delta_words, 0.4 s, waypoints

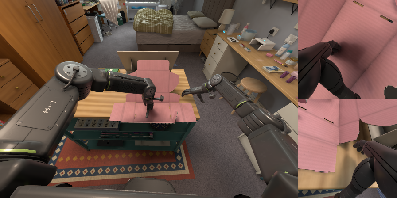R 298 566 483, 5 100 -4, -87 6 49, 81, tips 13 -31 89, 18 110 90, 3 111 91, -11 111 88, -25 104 71. L -1 557 360, -14 81 -57, -19 -58 -79, 81, tips 13 31 89, 17 -110 89, 3 -111 91, -11 -111 88, -26 -105 70. Base. Camera 1401, 0 76 65, 100 0 0

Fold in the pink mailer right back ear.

R left 37 up 5 near 12 tipnear 1 ccw 5 tipright 3t501499500i500500500m500499499r500500500l499501498 L left 2 down 8 near 5 tipnear 3 tipleft 1t500500500i500499500m501494499r500500500l500500500 B500500500
